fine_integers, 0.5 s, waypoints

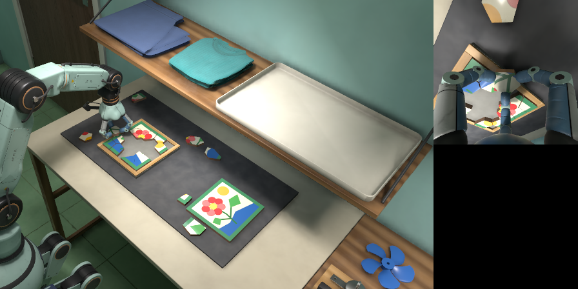R 488 61 43, 0 0 -100, 98 22 0, 38, tips 0 -27 133, 23 14 132, -23 13 132. Base. Camera -240 -985 1178, 58 44 -69, 66 -75 7
48782,6104,4297,-19575,-24532,-47,3771,0,-2689,13312,2321,1361,13182,-2332,1316,13221,0,0,0

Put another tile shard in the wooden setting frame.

48891,2400,4368,-7709,-30437,38,2284,0,-1780,12811,1286,733,12596,-1300,776,12650,-3,1,0
